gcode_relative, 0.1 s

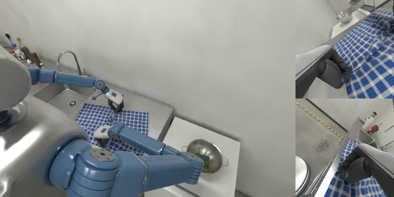R 381 63 83, 1 3 -100, 1 100 3, 0, tips 20 50 177, 34 68 177, 6 70 178, -14 61 79, -31 59 72. L 683 154 80, -1 -2 -100, -23 97 -2, 0, tips 22 -46 174, 32 -66 177, 5 -62 174, -15 -61 80, -31 -59 72. Camera -10 -437 1149, 63 29 -72, 45 -89 3

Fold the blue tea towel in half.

T1 G91 G1 X1.1 Y0.3 Z7.7
T2 G91 G1 X1.1 Y0.4 Z9.8
